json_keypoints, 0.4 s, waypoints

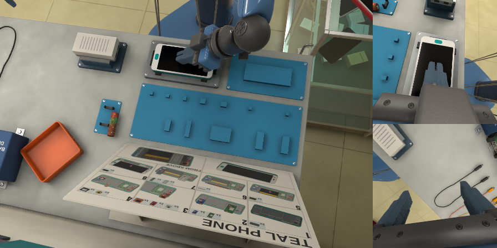R 518 -272 1046, 9 5 -100, 97 -25 7, 94. L 383 129 884, 17 -71 -69, -97 -23 -1, 3. Base. Camera 698 357 1620, -20 -19 -96, -41 91 -9
{"right": {"points": [508.1, -278.5, 1165.8, 463.3, -258.1, 1042.4, 573.4, -286.5, 1050.4]}, "left": {"points": [363.0, 214.4, 966.5, 372.3, 126.9, 884.2, 394.3, 132.0, 884.4]}, "base": [0.0, 0.0, 0.000]}

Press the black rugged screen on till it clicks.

{"right": {"points": [510.2, -277.8, 1165.6, 465.2, -257.5, 1042.2, 575.3, -285.9, 1050.1]}, "left": {"points": [362.2, 211.1, 984.6, 351.2, 120.6, 900.6, 412.1, 134.8, 900.6]}, "base": [0.0, 0.1, 0.000]}
